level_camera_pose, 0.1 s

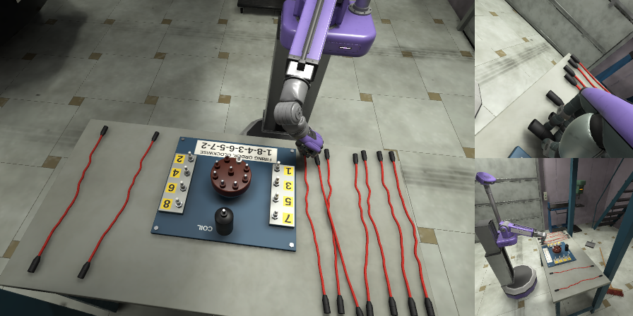R 262 801 590, -6 100 0, 100 6 -3, 7, tips 16 37 121, 24 61 123, 3 57 122, -8 28 65, -17 31 57. Base. Camera 823, 2 82 57, 100 -2 0
R565700398494600500600506497007t500500500i500500500m500500500r500500500l500500500 B500500500

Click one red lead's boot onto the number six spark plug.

R563690397498600494600502500000t503525488i497486496m503489495r500500498l501500501
